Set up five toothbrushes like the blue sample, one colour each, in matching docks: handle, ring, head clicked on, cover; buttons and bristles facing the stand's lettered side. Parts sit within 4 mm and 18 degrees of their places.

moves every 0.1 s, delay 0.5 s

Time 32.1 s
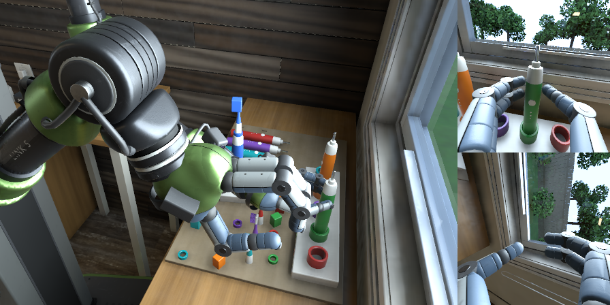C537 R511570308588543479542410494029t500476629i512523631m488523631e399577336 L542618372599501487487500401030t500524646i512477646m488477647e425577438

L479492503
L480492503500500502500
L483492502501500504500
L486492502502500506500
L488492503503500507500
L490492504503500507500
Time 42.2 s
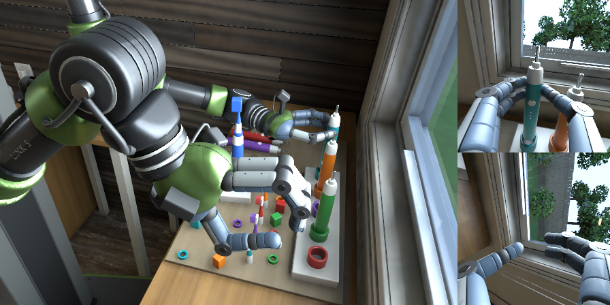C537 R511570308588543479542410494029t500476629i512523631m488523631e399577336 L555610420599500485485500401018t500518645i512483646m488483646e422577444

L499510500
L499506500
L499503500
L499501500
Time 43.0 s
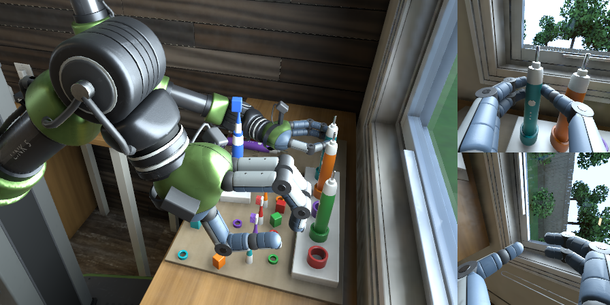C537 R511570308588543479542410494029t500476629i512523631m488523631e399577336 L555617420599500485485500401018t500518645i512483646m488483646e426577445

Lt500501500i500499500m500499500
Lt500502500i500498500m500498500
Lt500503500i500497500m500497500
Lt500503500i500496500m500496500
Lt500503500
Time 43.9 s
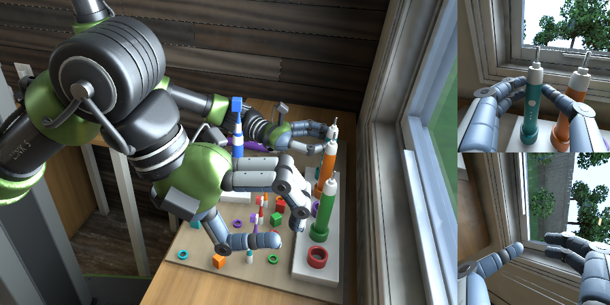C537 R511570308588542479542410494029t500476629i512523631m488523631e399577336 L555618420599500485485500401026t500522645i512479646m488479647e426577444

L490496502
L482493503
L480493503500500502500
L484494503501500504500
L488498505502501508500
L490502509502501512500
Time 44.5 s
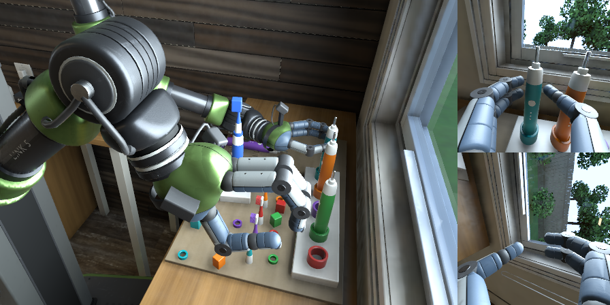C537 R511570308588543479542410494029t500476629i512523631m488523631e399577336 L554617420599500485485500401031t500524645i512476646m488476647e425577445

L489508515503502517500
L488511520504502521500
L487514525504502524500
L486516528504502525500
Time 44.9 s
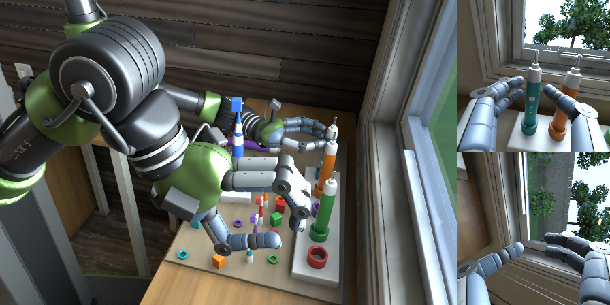C537 R511570308588542479542410494029t500476629i512523631m488523631e399577336 L549616421599503485485501401031t500525645i512476646m488476647e418578444

L486517530504502525500
L487517532505503525500
L488516533505503525500
L488515534505502525500
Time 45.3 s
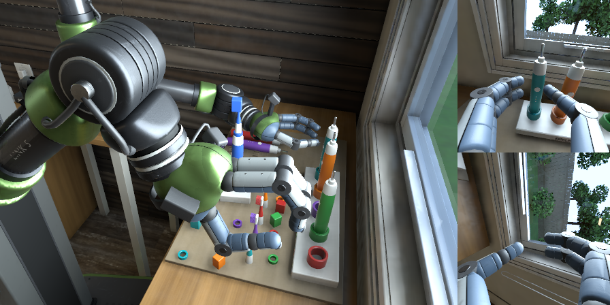C537 R511570308588543479542410494029t500476629i512523631m488523631e399577336 L545619426595525483482501402031t500525645i512476646m488476647e414578444

L487514534504502526500
L487512534504502525500
L487510534504503525500
L487509533505503525500
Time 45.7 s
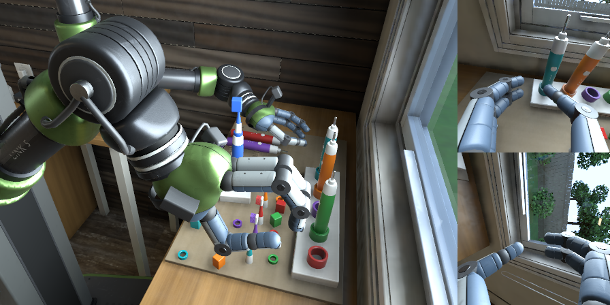C537 R511570308588542479542410494029t500476629i512523631m488523631e399577336 L542625435586548482479501402031t500525645i512476646m488476647e416578445

L488508533505503525500
L487508533505502526500
L488507531505502526500
L488507529504502526500
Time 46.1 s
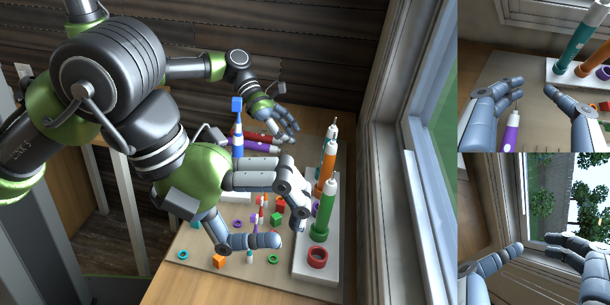C537 R511570308588542479542410494029t500476629i512523631m488523631e399577336 L537630446569570483477499403031t500525645i512476646m488476647e423577447

L490508526504503525500
L491508523504503525500
L493508518505503524500
L495508513504503523500
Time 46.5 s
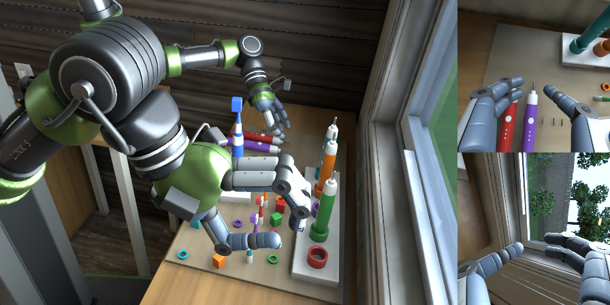C537 R511570308588542479542410494029t500476629i512523631m488523631e399577336 L533634456546587485474497403031t500525645i512476646m488476647e433575452

L497506507504502519500
L498504504503502515500
L498502501502501509500
hold
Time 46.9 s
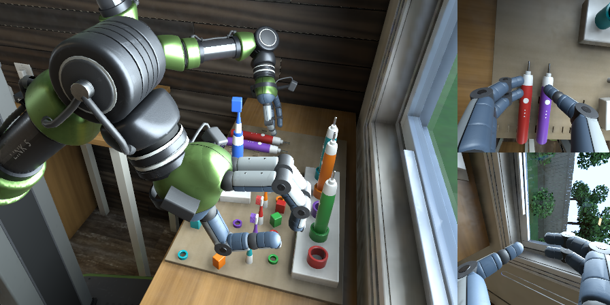C537 R511570308588542479542410494029t500476629i512523631m488523631e399577336 L529637465520597488473494404031t500525645i512476646m488476647e445571457

hold
hold
hold
hold
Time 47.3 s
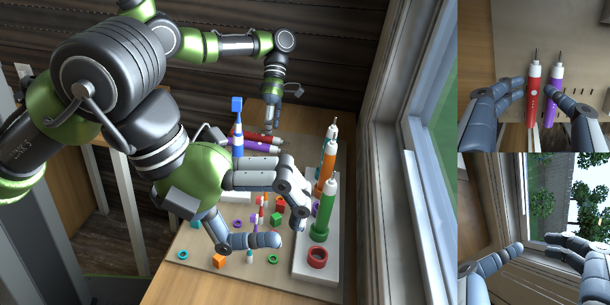C537 R511570308588543479542410494029t500476629i512523631m488523631e399577336 L528639468499600492472492404031t500525645i512476646m488476647e455567460

L500505499
L499511498499500500500
L499517498
L498520498
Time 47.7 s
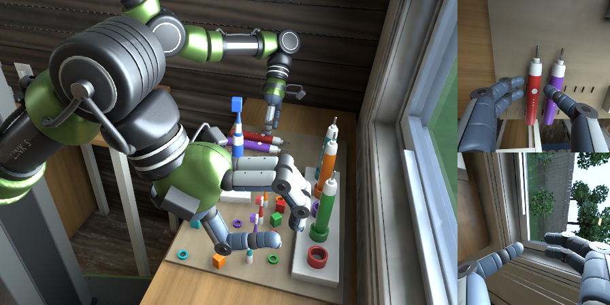C537 R511570308588542479542410494029t500476629i512523631m488523631e399577336 L528639468496600492472492404031t500525645i512476646m488476647e456567460

L498518499
L498514498
L499508499
L499504499
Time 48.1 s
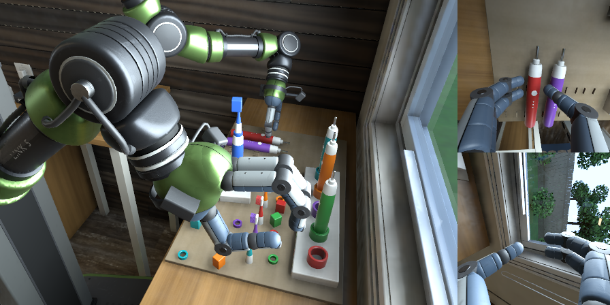C537 R511570308588543479542410494029t500476629i512523631m488523631e399577336 L528642467496600492472491405031t500525645i512476646m488476647e457566460

hold
hold
hold
hold
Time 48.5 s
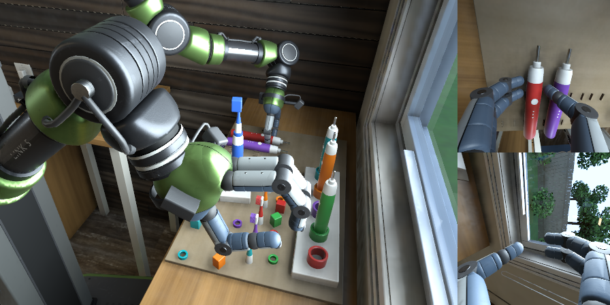C537 R511570308588542479542410494029t500476629i512523631m488523631e399577336 L528648467496600491472491404031t500525645i512476646m488476647e458565460

hold
L499500499
hold
Lm500499499
hold
hold
Lt500495500i500504500m500504500
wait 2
Lt500495500i500505500m500504500
Lt500495500m500504500
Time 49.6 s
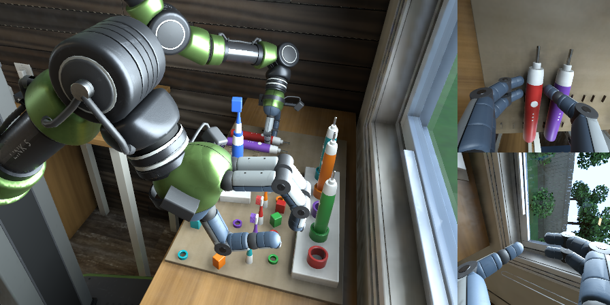C537 R511570308588542479542410494029t500476629i512523631m488523631e399577336 L528648467496600492472491404032t500525645i512476646m488476646e458565460

Lt500495500i500505500
Lt500501500i500502500m500499500
Lt500492497i500506498m500505498
Lt500484493i500512496m500512496
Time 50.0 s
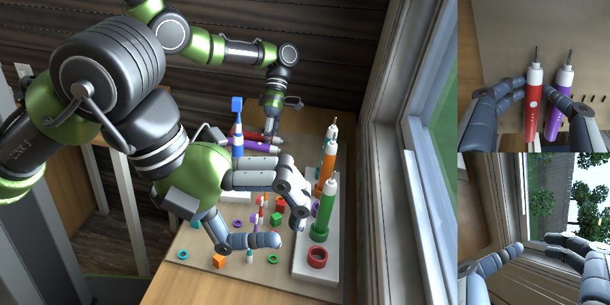C537 R511570308588542479542410494029t500476629i512523631m488523631e399577336 L528648467496600492472491404023t500520645i512479646m488480646e458565460

Lt500478490i500516494m500517494
L499495499i500516494
L499486499t500481491i500517494
L499479499499500499500
L499476499499500497500
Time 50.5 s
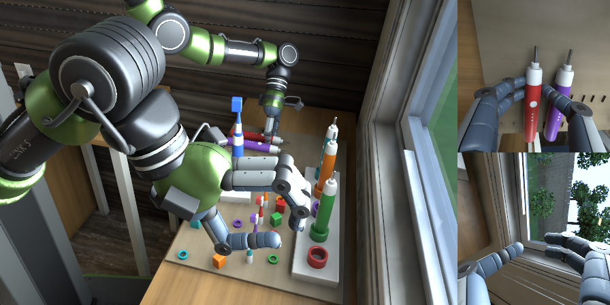C537 R511570308588542479542410494029t500476629i512523631m488523631e399577336 L528648467496600491472491404019t500517645i512481647m488481646e458565460

L500473494498500492500
L502466486496500487500
L504461472494500483500
L507458458494500480500
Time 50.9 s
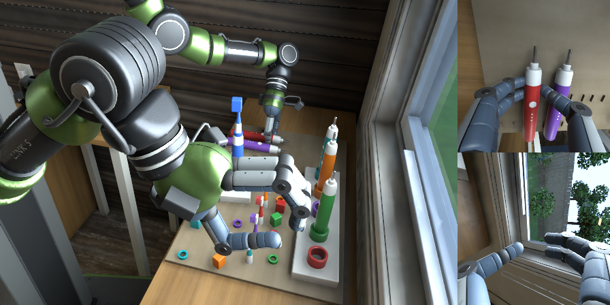C537 R511570308588543479542410494029t500476629i512523631m488523631e399577336 L528646467496600491472491405017t500516645i512481646m488481646e457566460

L509459446494501480500
L510461439494501481500
L509464435494501482500
L507466434494501482500
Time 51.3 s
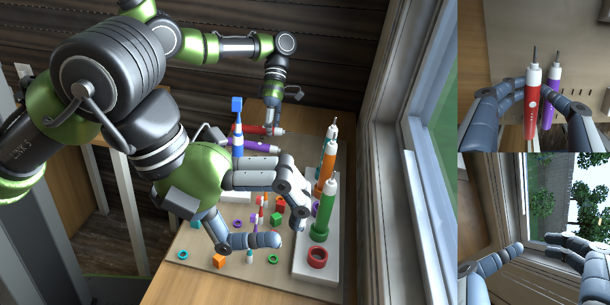C537 R511570308588542479542410494029t500476629i512523631m488523631e399577336 L528637464505599489471491405017t500516644i512481646m488481646e449570457

L505468433494500483500
L504468433493500483500
L502469433493500483500
L501469433494501482500
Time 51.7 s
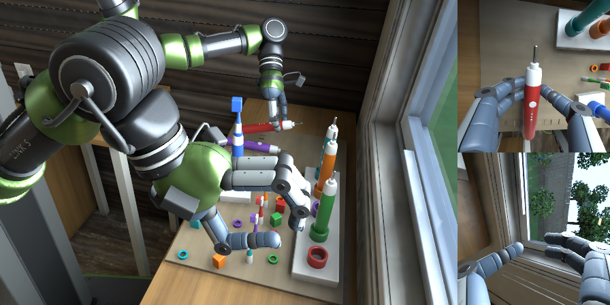C537 R511570308588542479542410494029t500476629i512523631m488523631e399577336 L532624447527595482468491406017t500516644i512481646m488481646e438574451

L500470432494501482500
L499470432494501481500
L497470432493501481500
L496470433493501480500
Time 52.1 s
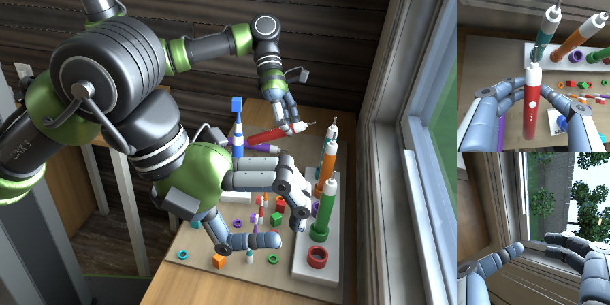C537 R511570308588542479542410494029t500476629i512523631m488523631e399577336 L535614426544587477467492406017t500516644i512481646m488481646e430576446

L495471433493501479500
L494472433493501478500
L493474433492501477500
L493476435492501476500
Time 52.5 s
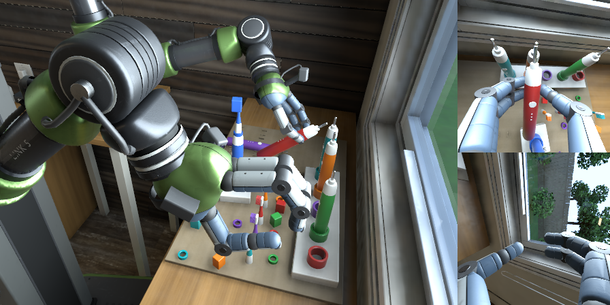C537 R511570308588543479542410494029t500476629i512523631m488523631e399577336 L536604404560575471464493407017t500516644i512481646m488481646e423577443

L494482440492501476500
L495487446492501475500
L496495455492501477500
L498502465493500479500
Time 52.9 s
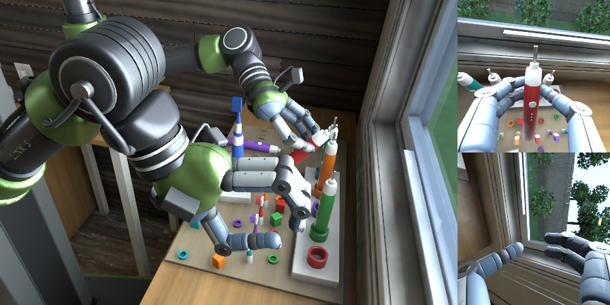C537 R511570308588543479542410494029t500476629i512523631m488523631e399577336 L535595382575557466462494408017t500516644i512481646m488481646e418578443

L500510476494500482500
L502515485496500485500
L503520493497500488500
L505523498497501490500
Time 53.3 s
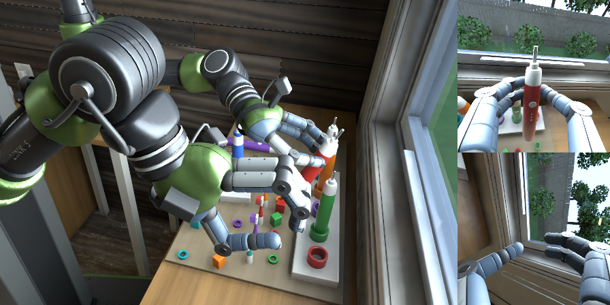C537 R511570308588543479542410494029t500476629i512523631m488523631e399577336 L534588362586532461460497408017t500516644i512481646m488481646e418578442

L506530503497501492500t500482492m500517493
L509536507498500493500
L509539509498500494500
L507537509
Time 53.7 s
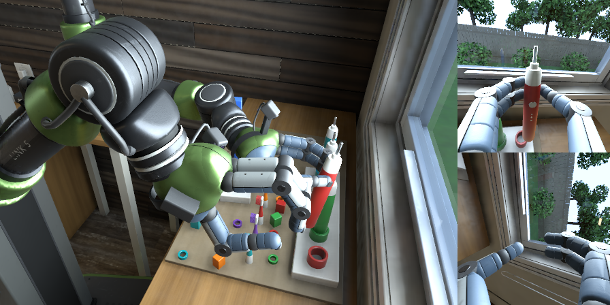C537 R511570308588543479542410494029t500476629i512523631m488523631e399577336 L534591354591512460459499409017t500516644i512481646m488481646e420577441

L505529508
L502517505
hold
hold
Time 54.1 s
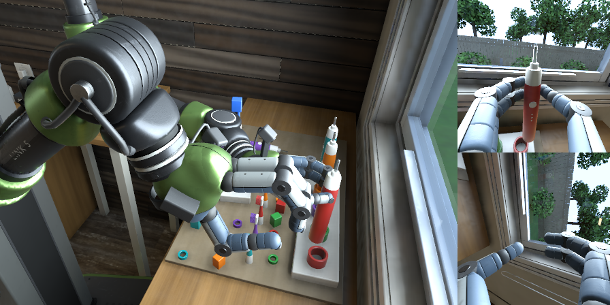C537 R511570308588543479542410494029t500476629i512523631m488523631e399577336 L536601354591503459459500409017t500516645i512482646m488481646e423577438

hold
hold
L499499499501499500500
L499500498502499499500
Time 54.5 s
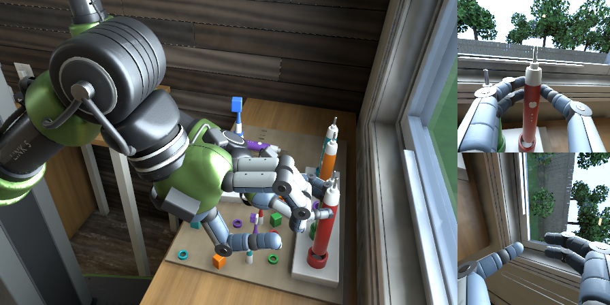C537 R511570308588543479542410494029t500476629i512523631m488523631e399577336 L538610356591500459459500409017t500516645i512482646m488481646e426577437

L499503498
L499507499
L499511500
L499514501
L499515501
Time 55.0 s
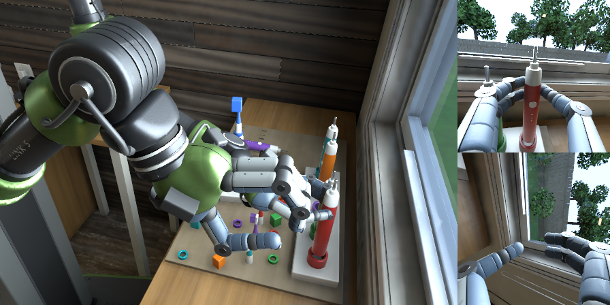C537 R511570308588543479542410494029t500476629i512523631m488523631e399577336 L538610356591500459459500409017t500516645i512482646m488481646e426577437

L499514501
L499510500
L499506500
hold
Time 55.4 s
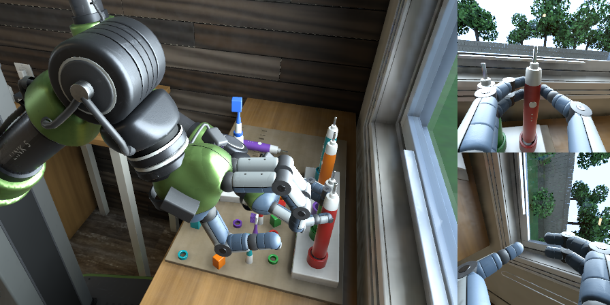C537 R511570308588543479542410494029t500476629i512523631m488523631e399577336 L538613356591500459460502409017t500516645i512482646m488481646e428576436

hold
hold
hold
hold
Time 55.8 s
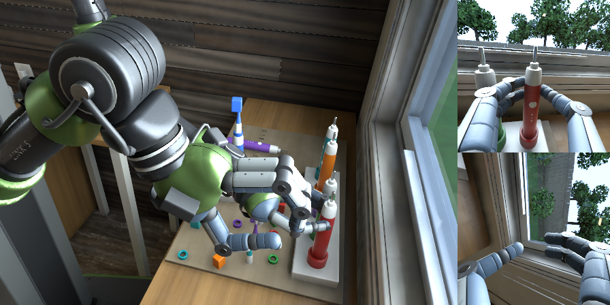C537 R511570308588543479542410494029t500476629i512523631m488523631e399577336 L538617356591500460460502409017t500516645i512482646m488481646e430576435

hold
L499499501
L499499502
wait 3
Lt500487495i500513495m500513496
Lt500495499i500505499m500504499
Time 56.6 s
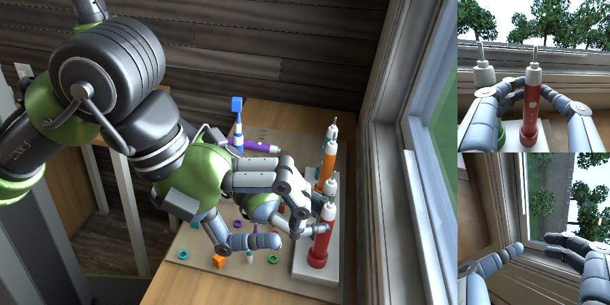C537 R511570308588543479542410494029t500476629i512523631m488523631e399577336 L538618356591500460460502409017t500516645i512482646m488481646e430576435

Lt500501500i500499500m500499500
Lt500502500i500498500m500498500
Lt500503499i500496500m500497500
Lt500503500i500496500m500496500
Lt500503500
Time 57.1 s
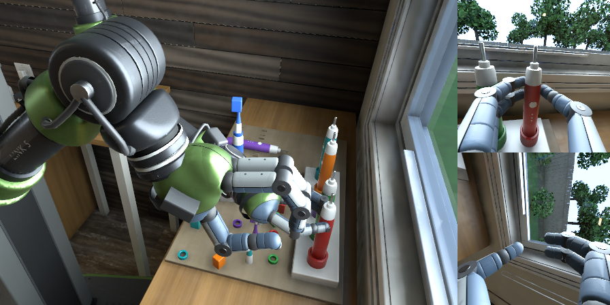C537 R511570308588543479542410494029t500476629i512523631m488523631e399577336 L538618356591500460460502409018t500517645i512482646m488481646e430576435

Lt500504500m500499500
L499498500t500504500
L498489501m500500501
L496478501m500499500
L495468502
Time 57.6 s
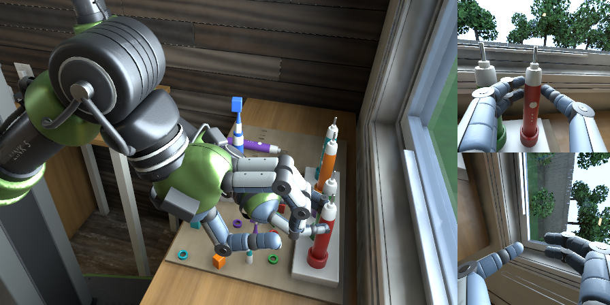C537 R511570308588542479542410494029t500476629i512523631m488523631e399577336 L538617356591500460460502409026t500520645i512477647m488478646e430576435

L494462502
L494460503
L492457500501501499500
L488451494504502496500
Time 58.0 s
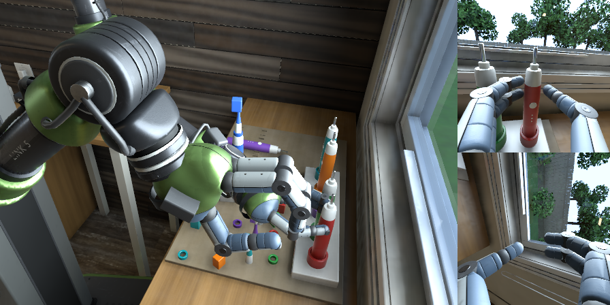C537 R511570308588543479542410494029t500476629i512523631m488523631e399577336 L538616356591500459459502409031t500524645i512476647m488477647e428576436

L482445486507503492500
L477443480510504488500
L475446478513505485500
L475453481515506483500
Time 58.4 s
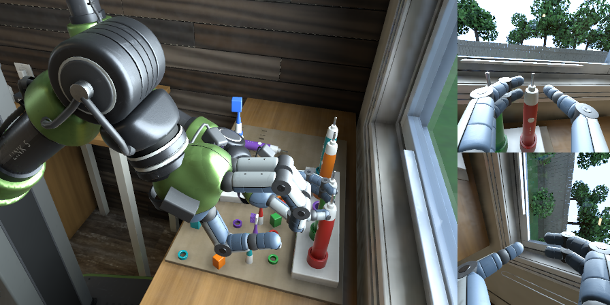C537 R511570308588542479542410494029t500476629i512523631m488523631e399577336 L537605357591500459459502409031t500524645i512476647m488476646e422577439

L478459486516507482500
L481467493517507482500
L484471499517508482500
L487476506518508483500
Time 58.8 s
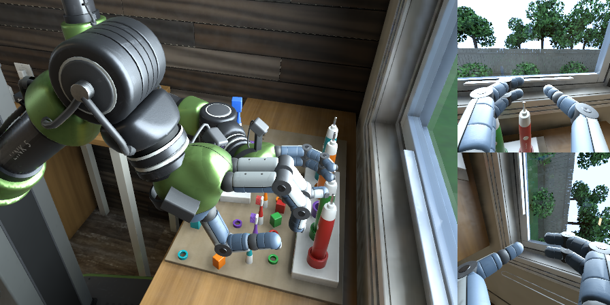C537 R511570308588542479542410494029t500476629i512523631m488523631e399577336 L531588352590496456457513411031t500524645i512476647m488476646e418578442

L490480513518509483500
L493484519518509484500
L495488525517509484500
L498491530517509484500
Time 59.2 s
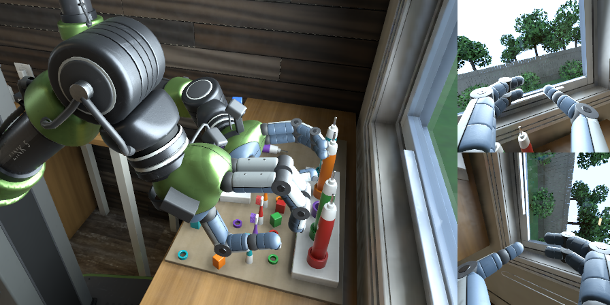C537 R511570308588542479542410494029t500476629i512523631m488523631e399577336 L524575347585488448455537418031t500524645i512476647m488476646e416578443

L500494534518509484500
L501497538518510485500
L503500541519510486500
L504503545519510487500
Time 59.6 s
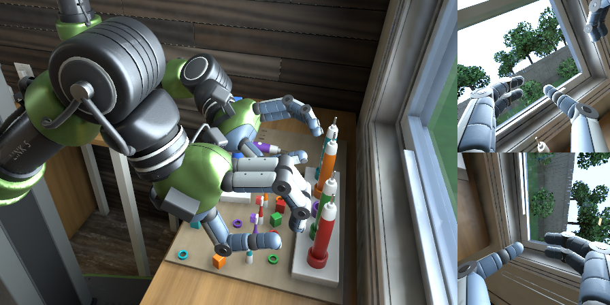C537 R511570308588542479542410494029t500476629i512523631m488523631e399577336 L521568351576484437457560433031t500524645i512476647m488476646e414578445

L505506547519511487500
L506508549519511488500
L507510550519511488500
L508513551519511489500
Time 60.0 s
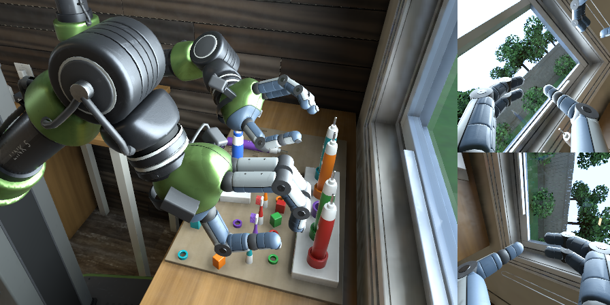C537 R511570308588542479542410494029t500476629i512523631m488523631e399577336 L521567362566485427463579451031t500524645i512476647m488476646e413578445

L508516552520512489500
L509518552520512490500
L508520552520512491500
L508521552521512492500
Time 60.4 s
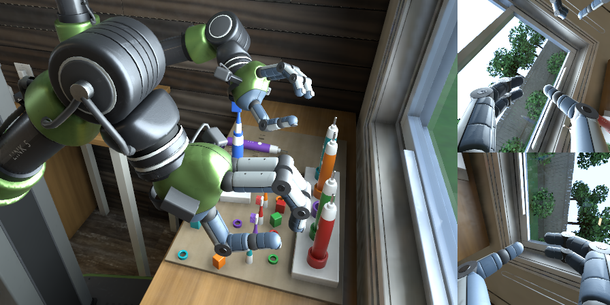C537 R511570308588542479542410494029t500476629i512523631m488523631e399577336 L523569376555493417471592473031t500524645i512476647m488476646e416578444

L508523551521512492500
L508525550521513493500
L508526548521513494500
L507527546522513495500
